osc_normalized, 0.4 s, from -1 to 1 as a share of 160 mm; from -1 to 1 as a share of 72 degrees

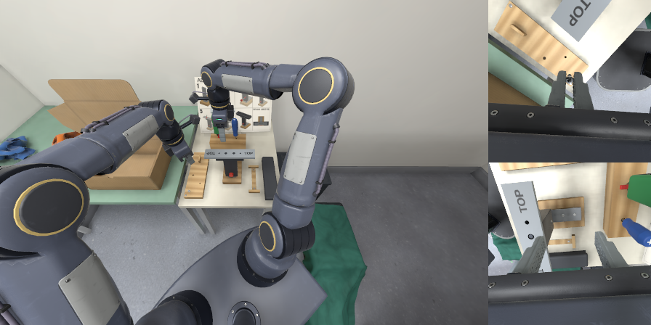R 480 -278 231, -1 1 -100, 80 -60 -1, 68. L 462 -114 197, -1 -16 -99, -100 5 0, 10. Base. Camera 32 -46 696, 48 -36 -80, -60 -80 0

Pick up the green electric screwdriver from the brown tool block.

[0.521, -0.174, 0.066, -0.004, -0.005, -0.007, -0.24, -0.214, -0.486, 0.175, 0.000, 0.000, 0.000, 1.00, 0.000, 0.000, 0.000]
